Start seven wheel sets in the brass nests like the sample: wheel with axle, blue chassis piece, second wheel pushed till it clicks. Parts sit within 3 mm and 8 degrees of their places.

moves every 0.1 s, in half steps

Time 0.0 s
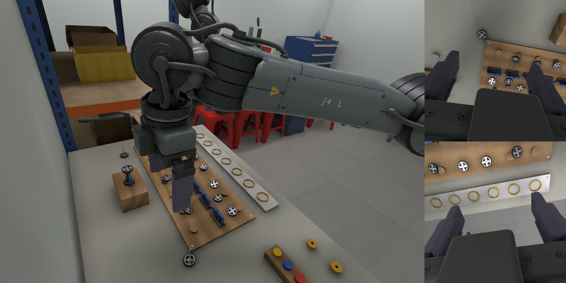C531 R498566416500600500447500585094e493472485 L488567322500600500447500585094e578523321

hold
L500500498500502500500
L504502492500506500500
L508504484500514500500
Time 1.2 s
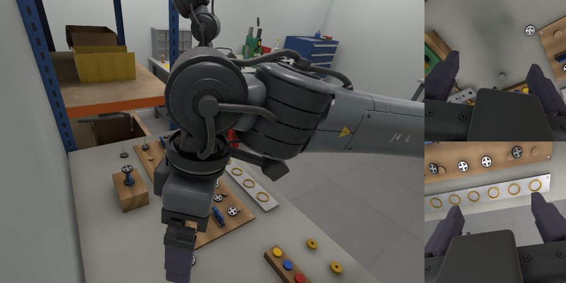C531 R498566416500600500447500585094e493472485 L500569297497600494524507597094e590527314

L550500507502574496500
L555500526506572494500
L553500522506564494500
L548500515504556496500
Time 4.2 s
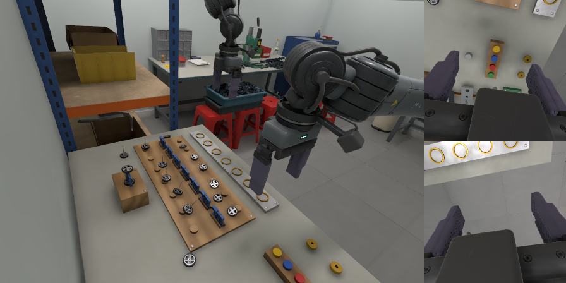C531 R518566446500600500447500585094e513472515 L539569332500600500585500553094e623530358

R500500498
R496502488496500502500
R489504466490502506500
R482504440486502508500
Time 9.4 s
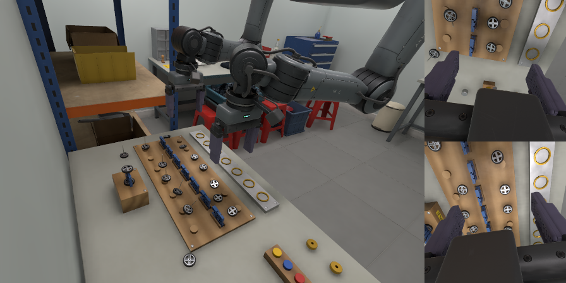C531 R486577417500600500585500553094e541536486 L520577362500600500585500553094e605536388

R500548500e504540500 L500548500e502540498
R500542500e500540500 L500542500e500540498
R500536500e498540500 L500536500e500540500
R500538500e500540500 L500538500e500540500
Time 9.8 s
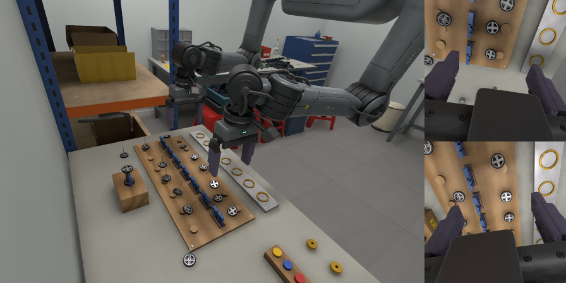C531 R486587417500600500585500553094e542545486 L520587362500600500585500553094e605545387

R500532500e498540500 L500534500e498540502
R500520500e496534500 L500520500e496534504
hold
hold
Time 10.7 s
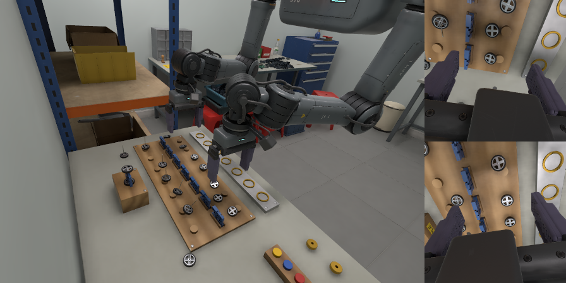C531 R486591417500600500585500553094e541552486 L520591362500600500585500553094e604551388

R462492495500498500460 L478494509494500504460
R436494492500498500460 L460494513490502508460
R414496488500498500460 L445494520486502512460
R402498489500496500500 L435496524482502515500
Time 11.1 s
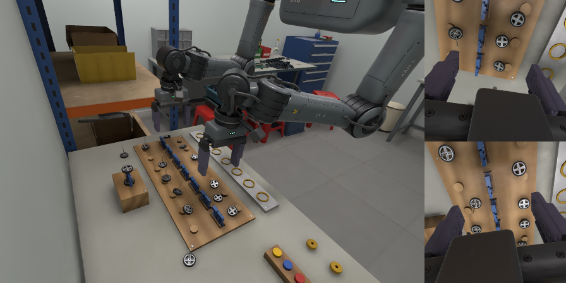C531 R472589415500600500584500555091e534550478 L512589365494600492585509552094e602551381

R400500489500496500460 L435500524480502517500
R400500489500496502460 L441506522482502517460
R402502489500496502460 L450512517484502516460
R406508491500496500468 L456518515486502514462
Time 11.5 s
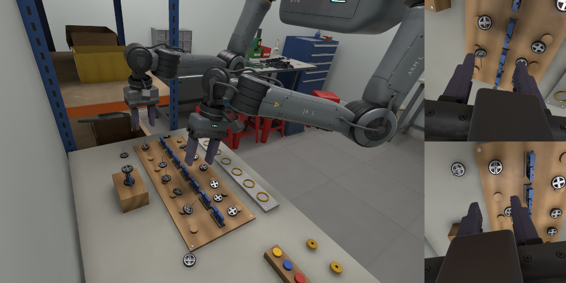C531 R450590413500600500582499557034e521545467 L499590370482596478583527548054e596548365

R420518490 L464526513488502512500
R438534494500496502500 L472532511488502510500
R458546495 L482536507490502510500
R474550499 L488532504492502508500
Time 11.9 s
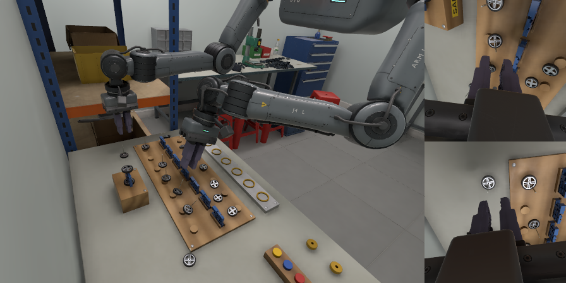C531 R435596411501600500580499559016e511539459 L492597372473591469581538544016e590544354

R484542498 L492526502494502506500
R492528500 L492516502
R496514500 L496508500498500502500
R498506500500498500500
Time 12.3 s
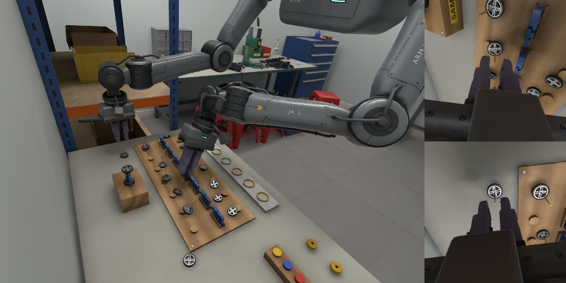C531 R433603411500600500581500559016e509537458 L491601372470589466580542542016e587542351

hold
R500500500 L500500500
hold
R500504500 L500504500502498500500
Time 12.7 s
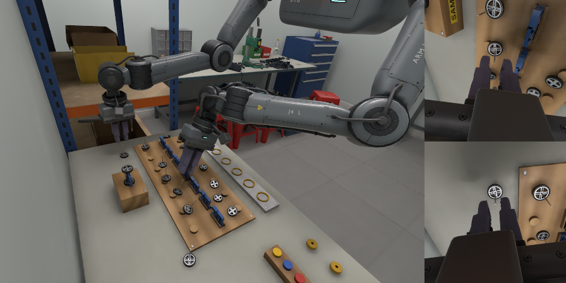C531 R433603411500600500580500560016e509537458 L491601372470589466580543542016e587541351

R500510500 L498506498506492504500
R500516500 L496510494510484508500
R500524500 L496516492512478510500
R500526500498500502500 L494518492512478510500
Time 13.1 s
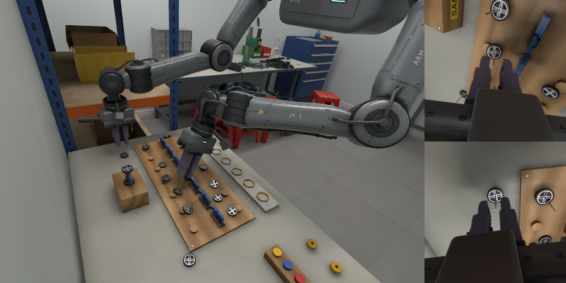C531 R433608411500600500580500560016e508536457 L490604371469590470571543556016e588542352

R500522500 L492522492508488508500
R502516500 L492522492502496504500
R500508498 L494516494500498500500
R498504498 L496508498
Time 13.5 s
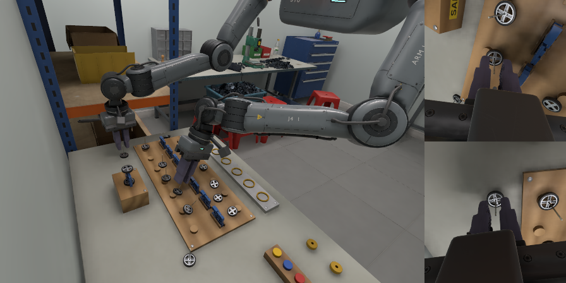C531 R433611411500600500580501560016e509536457 L488608370469590470567543560016e588542352

R500502500
hold
hold
R500500500500500500484 L500500500500500500484
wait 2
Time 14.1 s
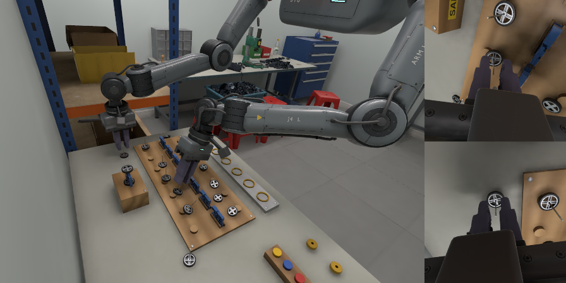C531 R433611411500600500580501560016e509536457 L488609370469590470568543560016e588542352

hold
hold
hold
R500494500 L500496500
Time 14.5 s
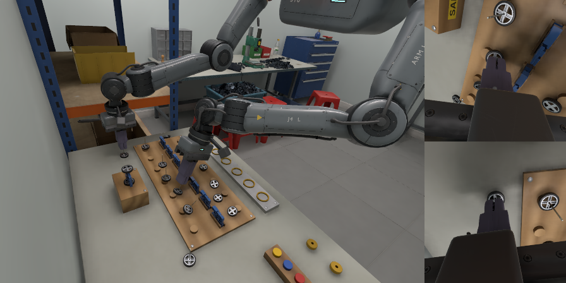C531 R433611411500600500580501560001e509536457 L488608370469590470568543560001e588542352

R500480500 L500488500
R502460504500502500500 L500478500502502498500
R510438508 L504464504504502496500
R526432515 L512458510504502494500
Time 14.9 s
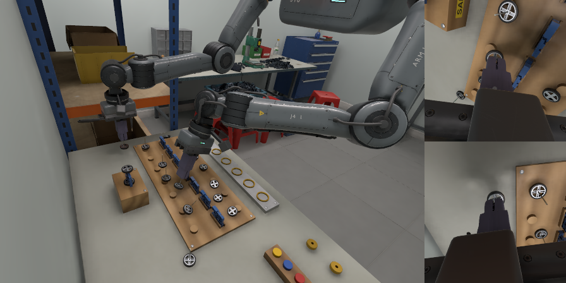C531 R435600412499600499581501559001e511538459 L489602370470591472569541560001e589543353

R545446527502502498500 L520464513506504492500
R563466538502504498500 L535476519506504492500
R579486548 L547490527508504490500
R592498553500502500500 L559500532510506488500
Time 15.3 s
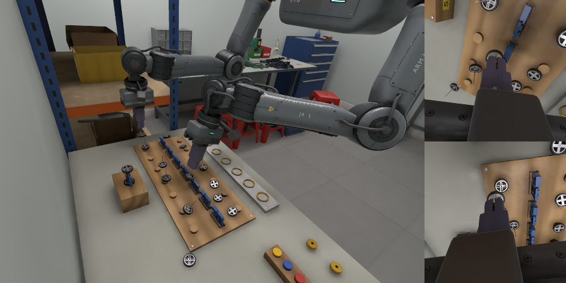C531 R450593421499600500582501558001e522546469 L497598375476595479574532559001e595547359

R592502555500504500500 L565502538512508486500
R590502553 L567502540512508484500
R588502553502504498500e580516562 L569502542512506484500
R590502553e580508562 L569500542512506484500
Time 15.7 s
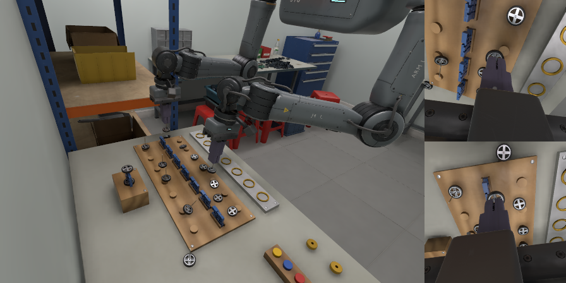C531 R470593433499600500583501555001e539551484 L513598384487598489580517557001e606551372

R592502553500504498500 L567502538512506486500
R588504551 L559504534510506488500
R583506550500502500500 L551506531508506490500
R573512544500502500500 L543510525506504490500
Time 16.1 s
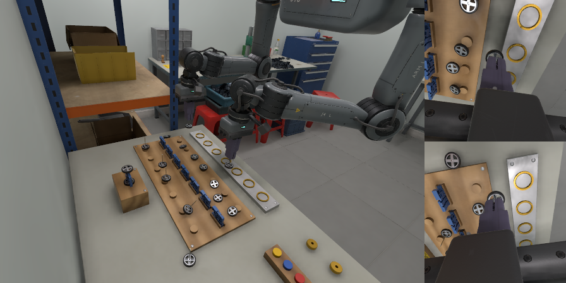C531 R489594444499600499584501554001e557550499 L526599392495600497584506554001e616552382

R561522536500502500500 L537516521506504492500
R545530527500502500500 L529514517504502494500
R529534517 L522514513502502496500
R516532510 L514512508502502496500
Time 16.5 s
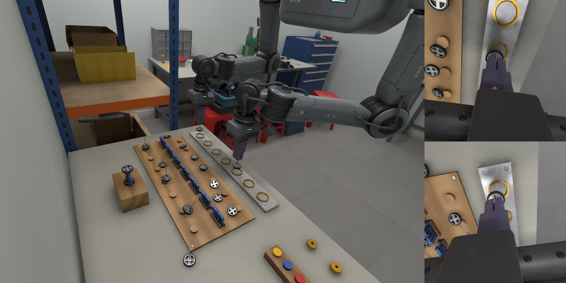C531 R498601450500600499585501553001e568547506 L532602395500600499585501553001e620552385

R508522506 L508508504
R504512504 L504506502
hold
L500500500
hold
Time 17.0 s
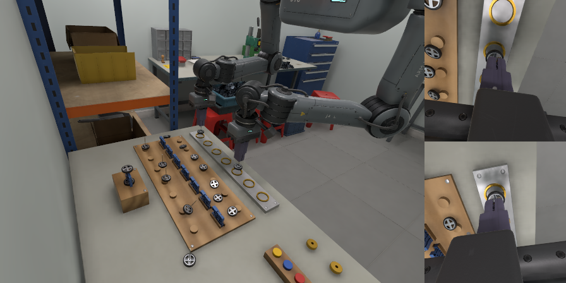C531 R499603450500600500585501553001e570547506 L533603396500600500585500553001e621552386

hold
R500512500 L498512500
R500522500 L498524500
R500522498 L500524500
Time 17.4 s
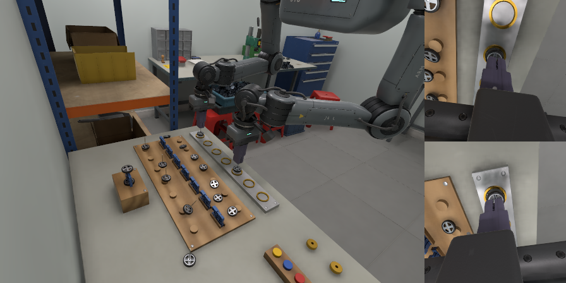C531 R499607450500600500585500553001e570547505 L532607396500600500585500553001e621552384

R498516500500500500511 L500516500502500500511
L500508502
L500502502500500500500
hold
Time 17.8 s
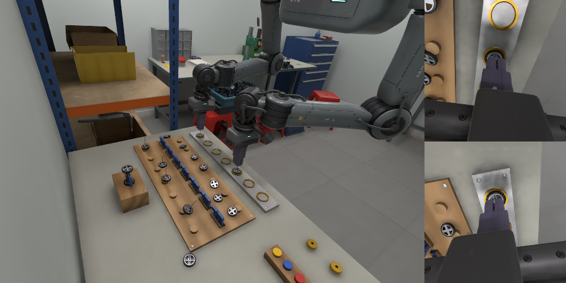C531 R499608450500600499585501553003e571547504 L532608396500600500585500553005e620552384

hold
hold
hold
R500488498 L500488500
R500478498500500500508 L498476498500500500508
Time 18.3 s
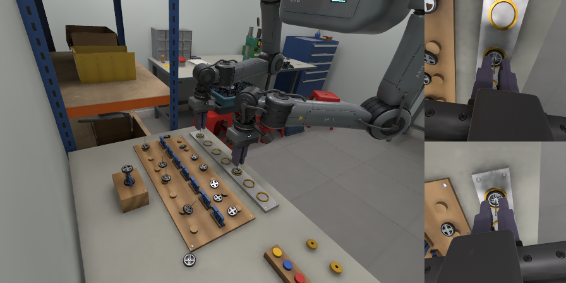C531 R499607450500600499585500553012e570547504 L532607396500600500585500553012e621552384

R490476494 L488476494
R474480487 L476480485
R449488469 L449488467
R429494456 L429496454
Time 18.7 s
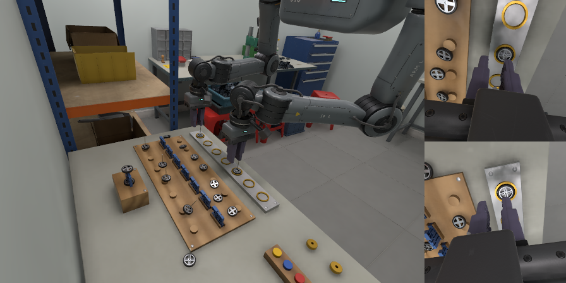C531 R493603447500600500585500553020e564549502 L527603392500600500585499553020e615552387

R416496446 L416498446
R414500446 L414500446
R421504450 L421502450
R429506454500500500500 L431506456
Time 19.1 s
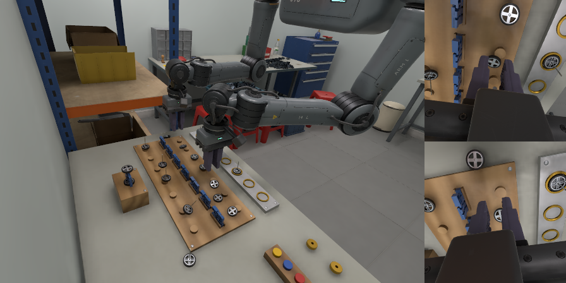C531 R475603435500600500585500553020e548552488 L508603381501600500585499552020e597550383

R443510464 L445510466
R457514475 L459514473
R476514485 L473514483
R488512490 L486510490
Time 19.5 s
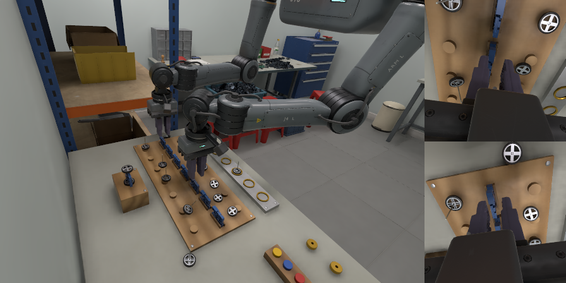C531 R465605429500600500585500553020e539551480 L498606374501600500585499552020e587547379

hold
R498502500
L500500500
hold
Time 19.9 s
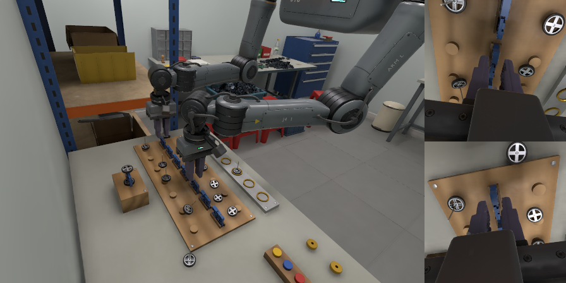C531 R464607428500600500585500553020e538551479 L498606374500600500585500553020e586547378

L500502500
R500508500 L502510500
R500518500 L502518500500498500500
R500522500 L500522500
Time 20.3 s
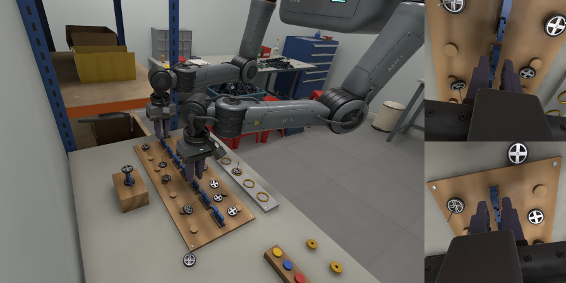C531 R464608428500600500585500553020e538551479 L498608374500600500585500553020e586547378

R500522500 L500522500
R500518500 L500518500
R500510500 L500512500
hold
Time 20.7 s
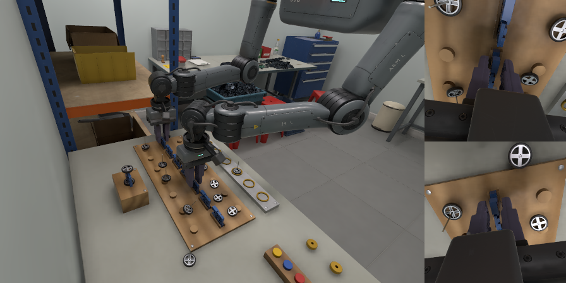C531 R464612428500600500585500553020e539551478 L498612374500600500585500553020e586547377

hold
R500500500500500498487 L500500500500500500487
hold
hold
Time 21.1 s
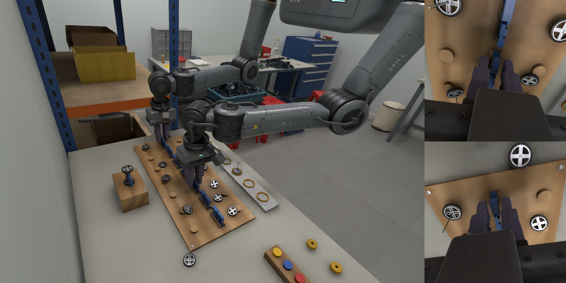C531 R464612428501600500585500553020e539551477 L498613374500600500585500553020e586547377

hold
hold
hold
R500498500 L500496500
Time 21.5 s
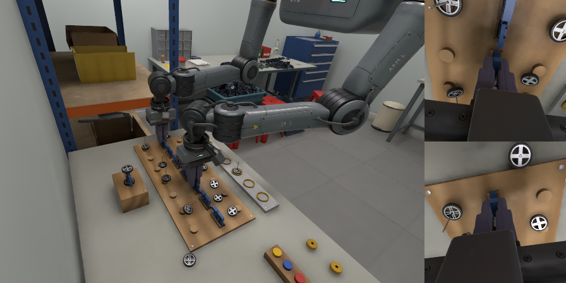C531 R464612428501600500585500553008e539551477 L498613374500600500585500553008e586547377

R500484500 L500482500
R502468502500500502497 L502468502500500500497
R512452508 L512452508
R527446517 L526446515
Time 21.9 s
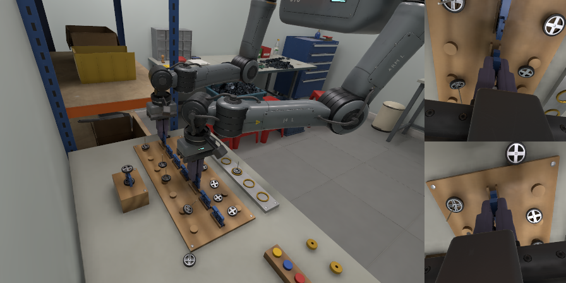C531 R465605429500600500585501553008e539551480 L499606374500600500585500553008e588547379

R547458529 L547458529
R563476538 L563476540
R581490550 L581490550
R590496553e580494564 L588496555500502500500
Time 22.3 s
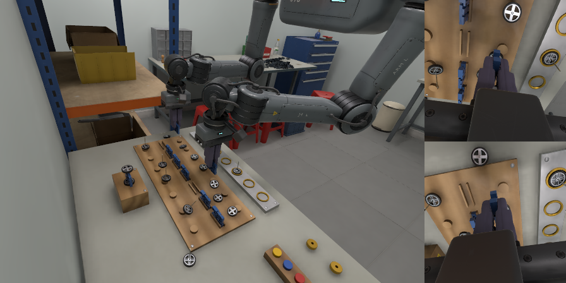C531 R478599437500600499585501553008e549552492 L512599383500600500585500553008e601551386

R584498552 L584500552
R569500544 L571500544
R553500534 L553498534
R543500527 L541500527
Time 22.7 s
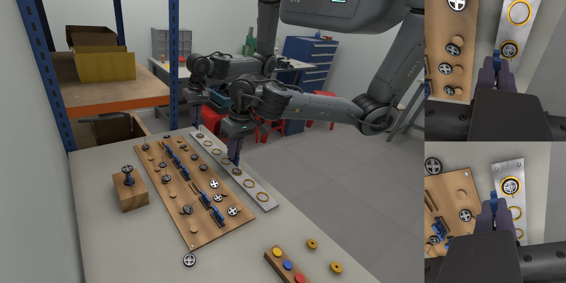C531 R494599447500600500585501553008e564549504 L528599393500600500585500552008e616552388

R529498517 L529500517
R516500510 L518500511
R506500504
hold
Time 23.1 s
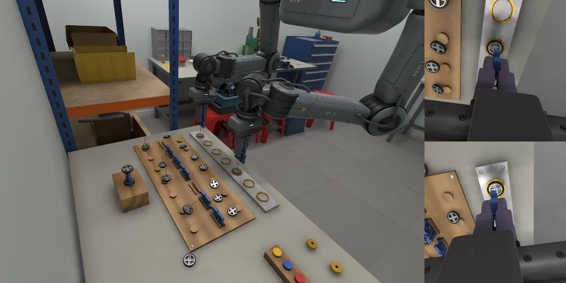C531 R499598450500600500585500553008e568547507 L533598396500600500585500553008e621551388

R500500500
hold
hold
R500502500 L500502500502500500500
R500504500500500498500 L500504500
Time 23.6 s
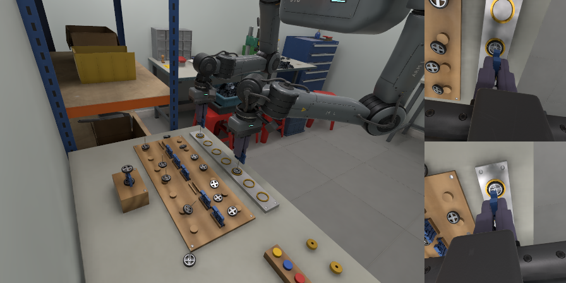C531 R499599450500600500585500553008e568547507 L532599396500600501585500552008e621551389

R500506500 L500506500
R500508500 L500508500
R500508500 L500508500
R500508500 L500508500
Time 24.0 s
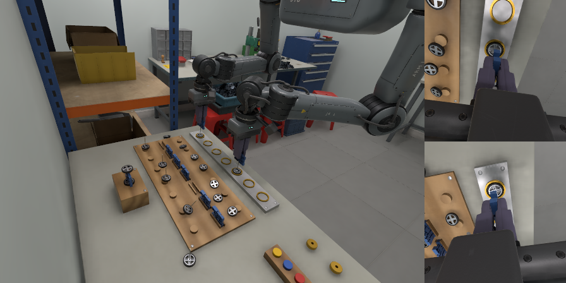C531 R499600450501600500585500553008e569547506 L532600396500600501585499552008e621551388

L500506500
hold
R500500500
hold
R500502500 L500502498
R500514500 L500514498
